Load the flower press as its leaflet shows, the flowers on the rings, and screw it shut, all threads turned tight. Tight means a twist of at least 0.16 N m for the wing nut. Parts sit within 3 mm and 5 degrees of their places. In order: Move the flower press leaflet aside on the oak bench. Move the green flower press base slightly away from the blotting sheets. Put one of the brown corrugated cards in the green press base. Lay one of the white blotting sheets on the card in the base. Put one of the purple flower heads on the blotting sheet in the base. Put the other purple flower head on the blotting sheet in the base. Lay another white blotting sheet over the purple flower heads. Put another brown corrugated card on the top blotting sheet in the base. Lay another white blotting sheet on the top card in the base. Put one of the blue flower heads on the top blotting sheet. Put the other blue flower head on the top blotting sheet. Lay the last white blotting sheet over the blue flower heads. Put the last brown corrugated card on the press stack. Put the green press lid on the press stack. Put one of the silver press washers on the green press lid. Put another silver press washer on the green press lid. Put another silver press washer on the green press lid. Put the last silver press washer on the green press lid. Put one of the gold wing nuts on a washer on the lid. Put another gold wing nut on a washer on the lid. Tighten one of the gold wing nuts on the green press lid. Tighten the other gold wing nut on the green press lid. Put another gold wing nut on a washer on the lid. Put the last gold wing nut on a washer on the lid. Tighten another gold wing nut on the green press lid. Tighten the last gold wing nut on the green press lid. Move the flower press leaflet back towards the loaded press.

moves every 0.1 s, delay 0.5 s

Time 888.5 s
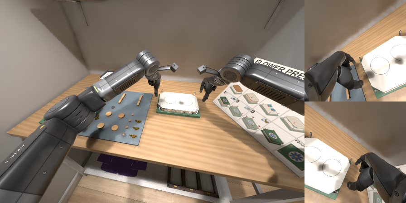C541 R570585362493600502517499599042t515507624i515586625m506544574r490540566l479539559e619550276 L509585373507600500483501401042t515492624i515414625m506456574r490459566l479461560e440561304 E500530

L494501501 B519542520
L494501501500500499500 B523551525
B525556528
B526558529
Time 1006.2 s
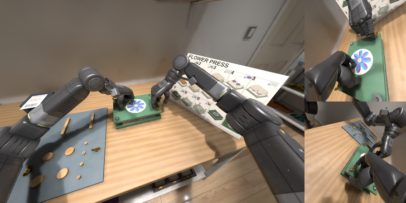C541 R511592348497600499408497460022t515522624i515575625m506543574r490540566l479539560e577563302 L469593351501600502435502424022t515479624i515428625m506456574r490460566l479460559e397576286 E500530

hold
hold
Ri501494499
hold
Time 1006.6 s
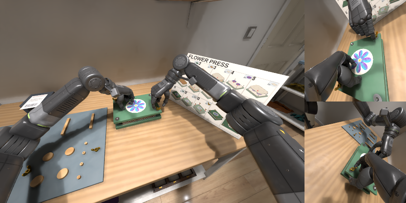C541 R511592348497600499408497460022t515522624i515574626m506543574r490540566l479539560e577563302 L469593351501600502435502424022t515479624i515428625m506456574r490460566l479460559e397576286 E500530

hold
hold
Ri500495498
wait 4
Ri500495500
hold
hold
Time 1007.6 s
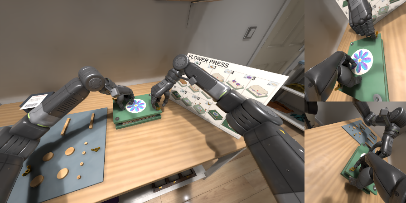C541 R511592348497600499408497460021t515522624i515572625m506543574r490540566l479539560e577563302 L469593351501600502435502424022t515479624i515428625m506456574r490460566l479460559e398576286 E500530

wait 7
Lt500501500
Ri499496499
hold
R500500499499500501500
R499500498499500502500t500503500i500498500
R498500497499500503500t500508500i501500500
R498500496499500503500t500501500i501498500 Lt500501501
R498500496498500504500t501513497i502484497m500500498r500500498l500500499
R497500496t502527490i504469489m500500497r500500497l500500497
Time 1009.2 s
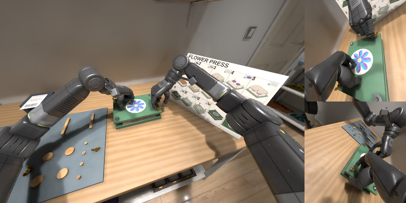C541 R511592348497600499408497460021t515522624i515572625m506543574r490540566l479539560e577563302 L469593351501600502435502424022t515479624i515428625m506456574r490460566l479460559e398576286 E500530

R497500496499500503500t499499501i499502501m500500501r500500501l500500501
R499501497499504503500t499490503i499506502m500500502r500500502l500500501
R500502497499515502500t500494503i500503502m500501500r500501500
R501504498499526500500t500499501i501493498m500500498r500501498l500500498 Lt500502501
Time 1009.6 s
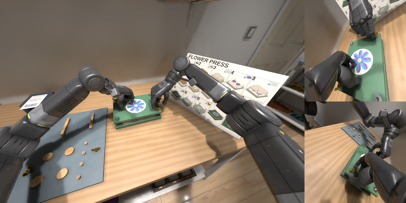C541 R510592347494600497409493460016t515526624i515571625m506543574r490540566l479539560e578564302 L469593351501600502435502424022t515479624i515428625m506456574r490460566l479460559e397576286 E500530

R502504499500532500500t501501500i501491498m500500497r500500497e535505487
R501504498500533500500t502502500i501494498l501500498 Lt500502501
R501503498500533500500t503503500i501494498m500500498r500500498 Lt500502500
R500503499499534500500t503504500i501492498m500500498l500501498 Lt500503500
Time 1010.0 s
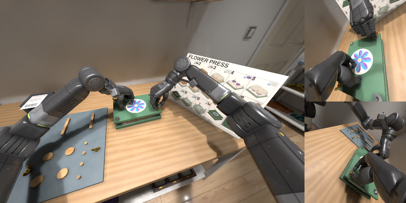C541 R508591346489599496409488461000t515539621i515563624m506543574r490540566l479539559e579566302 L469593351501600502435502424021t515478624i515428625m506456574r490460566l479460559e398576286 E500530

R500503499499533501500t504504499r500501498
R501504499500534501500t505506499i501491497m500500498
R501504499500534500500t506507498i501490496r500501498l500500499
R501503500500530500500t507508498m500500497r499501498l500500498
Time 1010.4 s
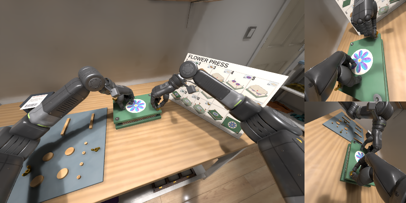C541 R508591346488599500401488498000t513540621i517558623m506543571r490540563l479539557e591567297 L469593351501600502435502424021t515478625i515428625m506456574r490460566l479460559e397576286 E500530

R502503501500519500500t507505499i500492497m500500497r499500497
Rt508501500i499496498m500500497r500501497l501501498
R503503501t509497501i499500499m500500497l501501498
Rt509495502i499502500m500501498l500501498
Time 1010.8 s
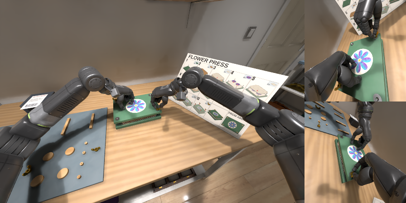C541 R508591346489599505410488541000t509540621i517556624m506544569r490541561l478540555e599566294 L469593351501600502435502424021t515478624i515428625m506456574r490460566l479460559e397576286 E500530

Rm500501500l500500499 Lt500503501
Rt508497502i499499500r500500501l500500501
R503503500501488498500t509495503i499502501m500500502r500499502
R503503500503470497500t508488504i498508502m500498504r500498503l501498503
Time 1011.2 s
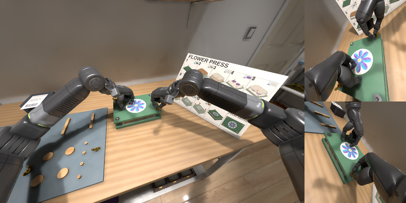C541 R508591345490599508424487564000t507541621i517556623m507544566r490542558l478541553e600564293 L469593351501600502435502424021t515478624i515428625m506456574r490460566l479460559e398576286 E500530

R503504500504457496500t508482504i498514502m500499508r500497505l501498505
R502504500504453496500t507480503i498515501r500499506l500499503 L500506499
R500498499503465498500t506482502i498512500m500500504r500500505l500500502e483501509 L500500499t500503500
R498486499502482500500t501494500i499504500m500500502r500500502l500500502 L499491499
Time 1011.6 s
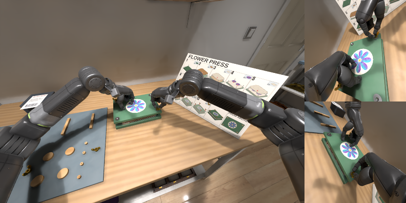C541 R508591345490599508423488563000t507541620i518556623m507545564r490543558l478541552e600564293 L469593351501600502435502424022t515478624i515428625m506456574r490460566l479460559e398576286 E500530

R491482504500498499500t500499500r500500501 L497482500500497500500t500502500
R480482510498506498500l500500502 L494474501501491500500t500499500
R468490518496510497500t499501500i500499500 L490480503501486500500t500498500
R460497523495513496500 L486490505501482499500t500498500
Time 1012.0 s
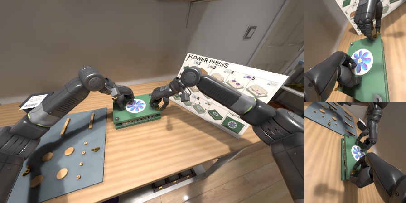C541 R509592345491599508401491512018t515524624i516571625m507543572r490540564l479539557e596566295 L469593351501600502435502424023t515480625i515428625m506456574r490460566l479460559e397576286 E500530

R462508522495512496500 L485498507500481499500
R469516518497510497500 L486500507500480500500
R483520511498506499500 L487499506500480500500
R494519504e492505501 L487498506501480501500
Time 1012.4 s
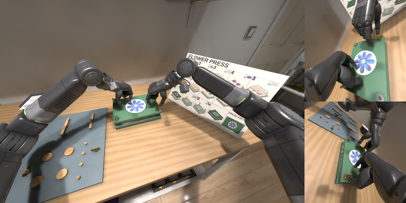C541 R504586348493600506401492509023t516520624i515573625m507543574r490540566l479539559e590562298 L467586351501600502441502419024t515481625i515428625m506456574r490460566l479460559e398573287 E500530

R501513500e500504500 L487498506501480500500
R501506499501500500500 L487499506500480500500
R501506499 L486502506500481500500
L487503507500482501500
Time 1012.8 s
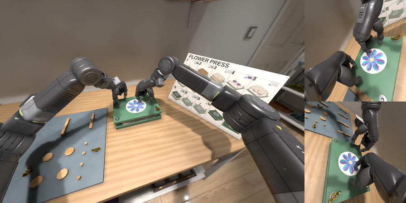C541 R490590356498600501403498524022t515521624i515573625m507543574r490540566l478539559e574559303 L462585354501600502464503407023t515479625i515428625m506456574r490460566l479460559e397571286 E500530

Rt501499501 L491508505500487501500
Rt501506500i501493499 L496513501
Rt501514498i502486497m500500497r500500497l500500497 L499513499500498500500
Rt500499500i500501500m500500499r500500499l501500500 L500507499
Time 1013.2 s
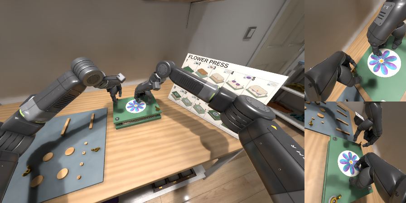C541 R489593357498600501403498525022t515521624i515573625m507543574r490540566l478539559e572560304 L456585357501600503491503400023t515479625i515428625m506456574r490460566l479460559e397571287 E500530

Rm500500502r500500501
Rm500500502l500500502
Rt500497501
Rt500497501
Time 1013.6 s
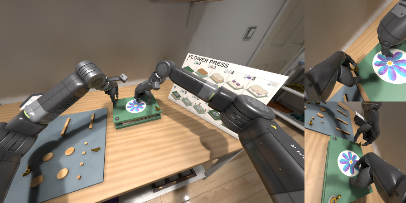C541 R489593357499600500403499525019t515522624i516569625m507543573r490540565l478539559e571560304 L453589358500600503506503400023t515479625i515428625m506456574r490460566l479460559e397572287 E500530

Ri500502501
Rt500497501i500501500 L502499498
L506499494
L508499489e499498500
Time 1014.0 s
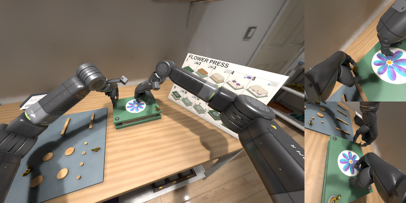C541 R489593357499600501403498525020t515522624i515571625m507543574r490540566l479539559e572560304 L453590358500600503506503400023t515479625i515428625m506456574r490460566l479460559e397573286 E500530

Rt500497501 L505499485
L499499484
L492500485i501505500
Rt499496501 L487499489i501506499
L484499496i500506499
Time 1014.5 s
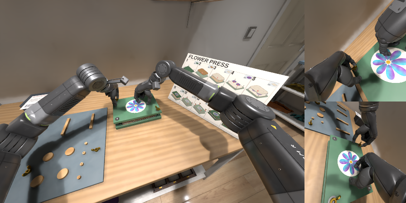C541 R489593357498600501403498525021t515522624i515572625m507543574r490540566l478539560e572560304 L454590357500600503506503400023t515479625i515426626m506456574r490460566l479460559e397573286 E500530

L484499502i500505499
L486500509
Rt500495501 L490500513i499499500
L496500516
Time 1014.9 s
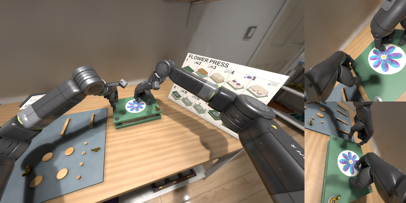C541 R489593357498600500403498525020t515522624i515573625m507543574r490540566l478539560e571560303 L453590352500600503506503400024t515479625i515425626m506456574r490460566l479460559e394573284 E500530

L502500516i498495501
L509500514i498493501
L514500511i499492501
L518499504i499493501
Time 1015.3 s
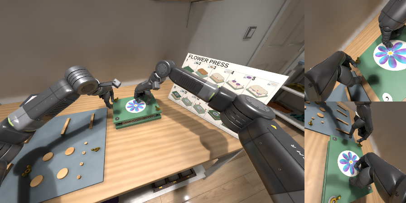C541 R489593357498600501403498525021t514522624i515573625m507543574r490540566l478539560e572560304 L447590353500600503506503400020t515479625i516434624m506456574r490460566l479460559e391573281 E500530

Rt501496501 L519498498
L516498491i500497500
L512499486i501500500
L507499483i502503500
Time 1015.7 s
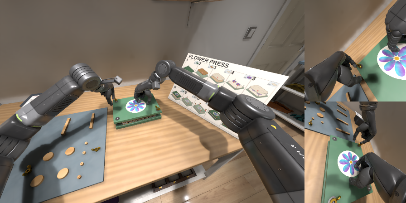C541 R489593357499600501403498525022t515521625i515573625m507543574r490540566l478539560e572560304 L448591359500600503506503400021t515479625i514431625m506456574r490460566l479460559e394573284 E500530

Rt500495500 L501499483i502505500
L494499485i501507500e489498491
L488499488i501509499
L484499494i500510499
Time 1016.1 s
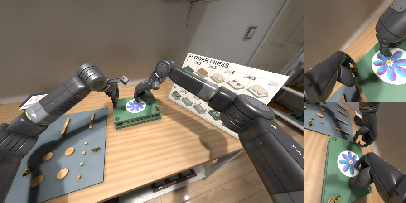C541 R489593357499600500403498525021t515521625i515573625m507543574r490540566l478539560e571559303 L454591358500600503507503400025t515479625i513422626m507456574r490460566l479460559e398573286 E500530

L483499500i500508499
L485500507
L488500512
L494500516i499497500
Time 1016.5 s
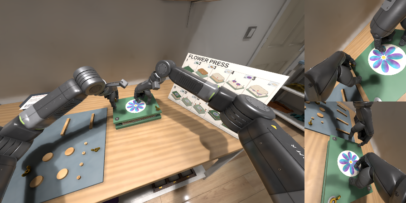C541 R489593357498600500403498525021t515522624i515573625m507543574r490540566l478539560e571560303 L453591352500600503506503400025t515479625i515422626m506456574r490460566l479460559e395573284 E500530

L501500517i498495500
L508500515i498493501
L513500510i498491501
L517499505i499491501
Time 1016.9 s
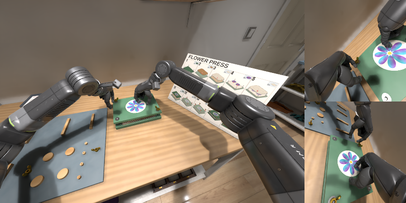C541 R489593357498600501403498525021t515522624i515573625m507543574r490540566l478539560e571560304 L447591353500600503506503400019t515479625i516434625m506456574r490460566l479460559e391573281 E500530

L518499499
L517498493i500496501
L514498487
L509498483i501502500
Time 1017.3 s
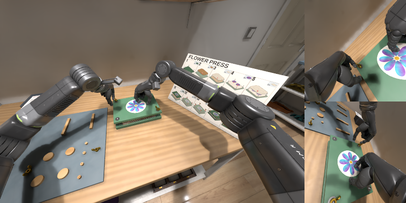C541 R489593357499600501403498525022t515521624i515573625m507543574r490540566l478539560e572560304 L448591359500600503506503400020t515479625i515432625m506456575r490460566l479460559e394573284 E500530

L502499482i502505500
L495499484i502507499
L489499487i502509499
L485499493i501510499
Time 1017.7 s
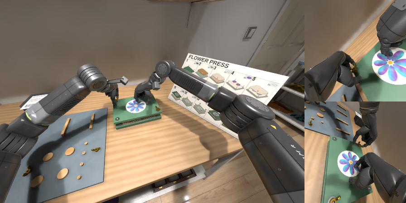C541 R489593357499600500403498525022t515521624i515573625m507543574r490540566l478539560e572560304 L453591358500600503507503400025t515479625i513422626m507456574r490460566l479460559e397573286 E500530

Rt500495501 L483499499i500508499
L484499506i499505499e493496495
L487500511e496496498
L493500515i498498501
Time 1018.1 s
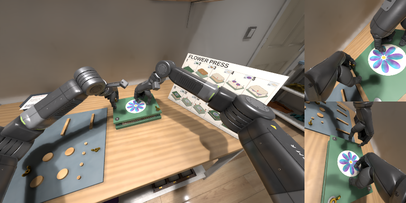C541 R489593357498600500403498525021t515521624i515573625m507543574r490540566l478539560e571560303 L453591352500600504506504400026t515479625i515422626m506456574r490460566l479460559e395574284 E500530

L499500517i498496501
L507500516i498494501
L512500512i499492501
L517500506i499491501
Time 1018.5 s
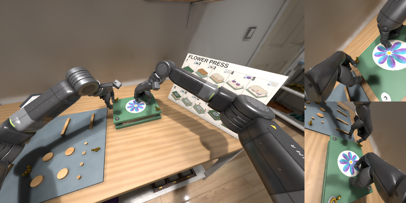C541 R489593357498600501403498525021t515521624i515573625m507543574r490540566l478539560e571560304 L447591353500600503506503400020t515479625i516434624m506456574r490460566l479460559e391573281 E500530

L518499500i500493501
L517498493
L514498488i501499500
Rt500496501 L510498484i501501500
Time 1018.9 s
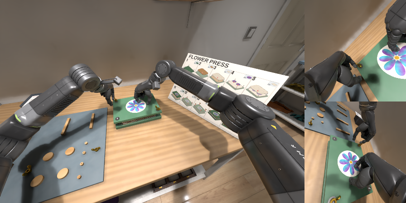C541 R489593357499600501403498525022t515521624i515573625m507543574r490540566l478539560e572560304 L447591359500600503506503400020t515479625i515433625m506456574r490460566l479460559e394572283 E500530

L504499483i501504500
L496499484i501506500
L490499486i501508499
L486499491i501510499
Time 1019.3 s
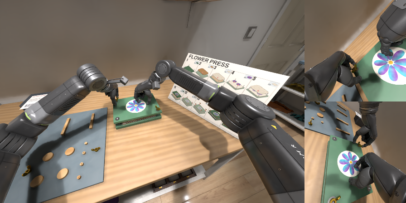C541 R489593357499600500403498525022t515521624i515573625m507543574r490540566l478539560e572559303 L453591358500600503507503400025t515479625i514423626m507456574r490460566l479460559e397573286 E500530

L483499497i500509499
L484500505i500506499
L486500511i499502499
L492500515i499499500
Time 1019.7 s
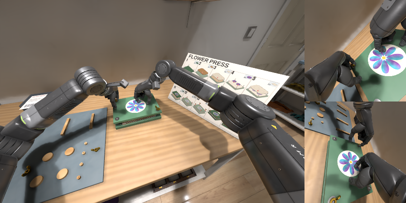C541 R489593357498600500403498525021t515522625i515573625m507543574r490540566l478539560e571559303 L453591352500600504506504400026t515479625i515421626m506456574r490460566l479460559e395573284 E500530

L498499516i499496501
L506499515i499494501
L511500512i498492501
L515500506i498491501
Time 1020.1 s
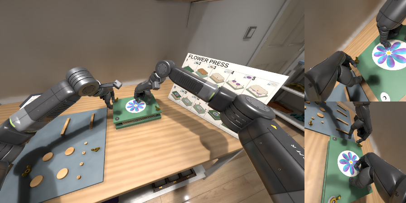C541 R489593357498600501403498525021t515522625i515573625m507543574r490540566l478539560e571560304 L448591352500600503506503400020t515479625i516434624m506456574r490460566l479460559e391574281 E500530

L515500501i499492501e507497506
L512499498i500495501
hold
hold
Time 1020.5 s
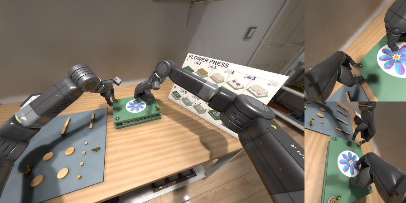C541 R489593357499600501403498525022t515521625i515573625m507543574r490540566l478539560e572560304 L447591358500600503506503400019t515479625i516434624m506456574r490460566l479460559e394573283 E500530

Li501502500
Li501503500
Li502504500
hold
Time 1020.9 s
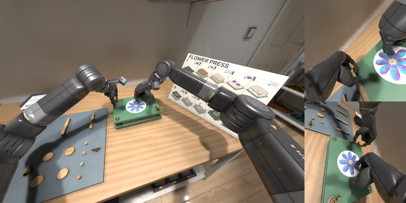C541 R489593357499600501403498525022t515521625i515573625m507543574r490540566l478539560e572560304 L451592359500600503507503400024t515479625i514424626m507456574r490460566l479460559e396573286 E500530

Li501505500
Rt500496500 Li501505499
Li501505499
Li501505499
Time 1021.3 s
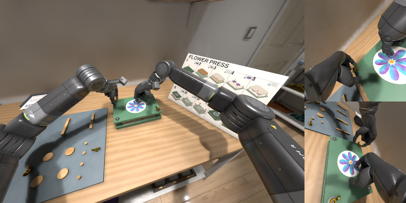C541 R489593357499600501403498525022t515521625i515573625m507543574r490540566l478539560e572560304 L452592359500600503507503400024t515479625i514424626m506456574r490460566l479460559e397573286 E500530

hold
Rt500497501 L501499500i501505499
L500499501502500500500
L499499502503500501500t500495500i500501500
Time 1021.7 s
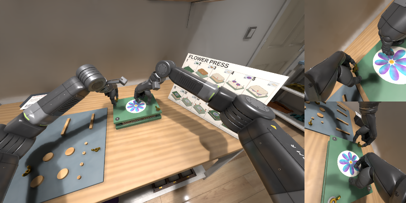C541 R489593357499600501403498525022t515521625i515573625m507543574r490540566l478539560e572560304 L452592359500600503506503400024t515479625i515425626m506456574r490460566l479460559e397573286 E500530

L499499502504500501500t500489500i500499500
L499500503504500500500t501491498i501508499m500500499r500500499
L498501503503500500500t502477492i503526493m500500497r500500497l500500498
L498500503503500500500t504465483i506539483
L499500502503500501500t499504502i499493501m500500501r500500501l500501501
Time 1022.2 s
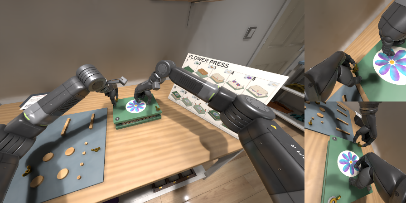C541 R489593357499600501403498525022t515521624i515573625m507543574r490540566l478539560e572560303 L452592359500600504506504400023t515479625i516427625m506456574r490460566l479460559e396573285 E500530

L501501501503506500500t499505502i500498501l500501501
L500501501502518500500t501490496i502512495m500500499r500499499l500500499
L499502500500528500500t504474486i506533483m500500497r500500497l501500497
L499502500500532500500t504469482i507535480m500500497l501499497
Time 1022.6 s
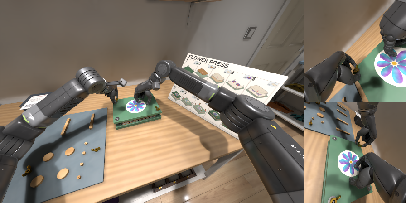C541 R489593357499600501403498525021t515522624i515573625m507543574r490540566l478539560e572560304 L451592361500600509506509401004t516465622i516436624m507456573r490460565l479460559e395574285 E500530

L501502501500533500500t502472484i505526485m500500497r500500497l501499498
L501502501500534500500t501476487i504520489m500500497r500500497l500500498
L502502501500534500500t499482491i503515492m500500497l500500498
L503502500500534500500t497485494i502513495m500500497r500500497l500500498
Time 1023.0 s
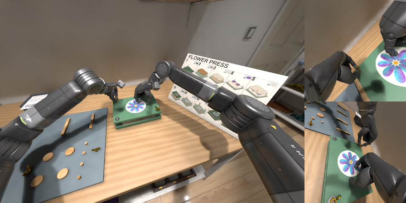C541 R489593357498600501403498525021t515522624i515573625m507543574r490540566l478539560e571560304 L450592362500599512502512401000t516459621i516440623m507456574r490460565l479461559e393574283 E500530

L503502500500534500500t495491498i501507498m500500497l500499498
L504502499500534500500t494496500i500503500m500500497r499499497l500499498
L504503499499529500500t493500500i500501500m500500497
L505503498499518500500t492503501i500498501m500499498l500499499
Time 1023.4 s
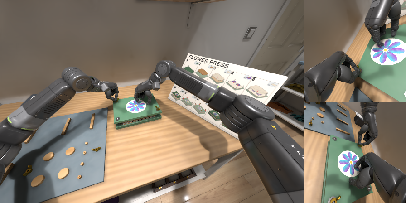C541 R489593357499600501403498525022t515521624i515573625m507543574r490540566l478539560e572560304 L450592362505599511456512411000t521457620i517449621m507456569r491460561l479460555e390574280 E500530

Rt501498500 Lt491505502i499496502r500498499
Lt491505502i499494502m500500501r500499501l500500501
Lt491506502i499493503m500501503r500500502l501501502
Rt500498501 L505503497499499500500
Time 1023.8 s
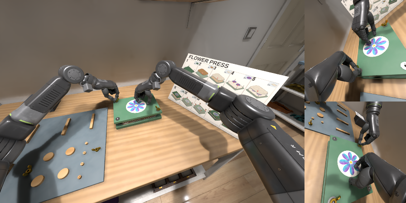C541 R490593357499600501403499525022t515521624i515573625m507543574r490540566l478539560e572560304 L449591363509599508422512439000t524457621i517448622m507456565r490459558l479460552e393574282 E500530

L505503497498485499500t491508502i498490503m500501503r500500502l500500502
Rt500499501 L505503497496468498500t490513502i498484503m500502504r500502503l500500502
L504503497495456497500t491516501i498479503m499500507r500501506l500501505e485499487
R502505499 L505503498495454496500t494513500i498478503e491496493
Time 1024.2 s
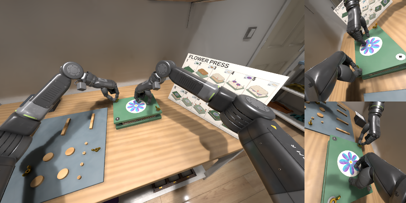C541 R490593357499600500403499525022t515521624i515573625m507543574r490540566l478539560e572560304 L449591363510599507414512450000t525459622i517449622m507455563r490458557l478459552e395574284 E500530

R502501500 L505498500497468497500t498508500i498476504l500501504
R502494500 L505493501t499503500i497474505m500500502r500500502
R502484499 L503486501499497500500t500501500i498486502
R501473498 L501477499i500502500l501500500
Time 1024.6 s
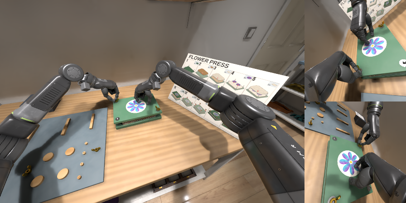C541 R490593357499600501403499525022t515521624i515573625m507543574r490540566l478539560e572560304 L449591362510599507426512434000t521466624i517448622m507457568r490459560l478459554e392574281 E500530

R500472497t500501500 L500477497i500507499
R500479498 L500483497
R500489499 L500492499i500503500
L501496500
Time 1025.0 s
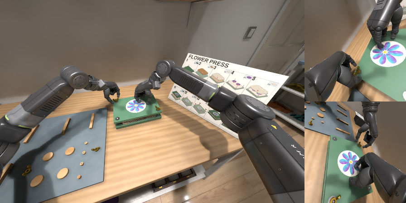C541 R490593357499600500403499525022t515521625i515573625m507543574r490540566l478539560e572559303 L450591362511599506462510408024t515479624i515424625m506456574r490460565l478461559e390573279 E500530

R502499499
Lt500499500
hold
hold
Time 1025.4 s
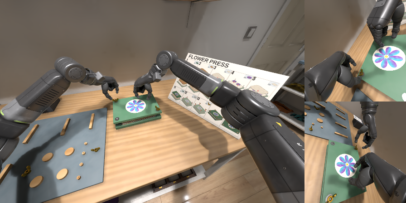C541 R490584357498600501403498525022t515521625i515573625m507543574r490540566l478539560e571555303 L450583361511599506462510408023t515479624i515426625m506457574r490460566l479461559e390569281 E500530

hold
B498503507
B494508520
B488515537
